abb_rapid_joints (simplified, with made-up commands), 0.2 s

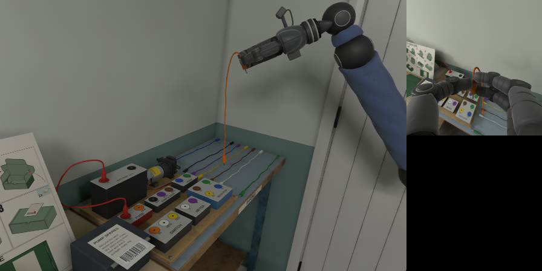R joints 9 4 -1 135 2 -83 94, 762 -249 1254, 87 -2 -48, -4 -100 -2, 3, tips 0 -15 158, 15 8 160, -15 13 160. Torso joints 933. Base. Camera 742 553 1304, 13 -94 -33, -98 -16 8
MoveAbsJ [8.6,3.9,-1.5,135.1,2.0,-82.5,94.1], v10, fine, tool0;
g_MoveTo 3.3;
Set_thumb [0.0,-15.1,157.7];
Set_index [15.2,8.0,159.9];
Set_middle [-15.2,13.4,160.0];
Set_torso [933.0];
Set_base [0.0,0.0,0.0];

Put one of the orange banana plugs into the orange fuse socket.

MoveAbsJ [8.2,0.9,-0.8,135.6,0.9,-83.8,90.7], v100, fine, tool0;
g_MoveTo 0.0;
Set_thumb [0.0,-9.4,154.3];
Set_index [15.2,2.4,156.3];
Set_middle [-15.2,8.1,157.5];
Set_base [0.1,0.1,0.0];
